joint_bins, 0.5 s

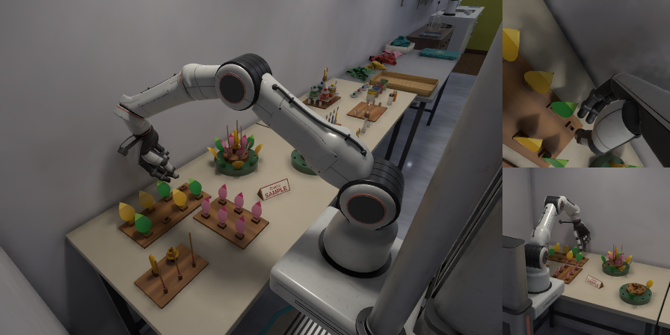R joints -12 52 64 -41 70 -16, 731 65 82, -44 -42 -79, 85 9 -52, 21, tips 21 45 176, 34 87 177, 9 88 178, -14 57 94, -31 56 84. Torso joints 551. Base. Camera -41 508 698, 53 -62 -57, -76 -65 -1

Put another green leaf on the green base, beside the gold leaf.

128 130 128 128 126 130 39 128 128 128 128 128 128 128 128 128 128 128 128 128 128 128 128 128 128 128
